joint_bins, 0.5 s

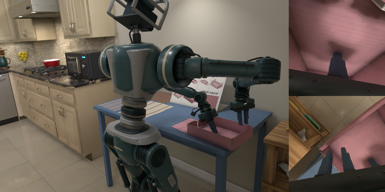R joints 85 65 -108 107 75 -71 -14, 418 -341 893, 4 -9 -99, -86 50 -8, 22. L joints 62 -6 -99 69 74 -48 -18, 374 -207 818, -4 -48 -87, 100 -8 0, 0. Torso joints 454. Base. Camera -672 -778 1374, 65 70 -28, 72 -69 -7

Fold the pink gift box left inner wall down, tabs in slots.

127 123 134 110 150 132 36 70 128 128 128 128 128 128 128 0 128 128 128 128
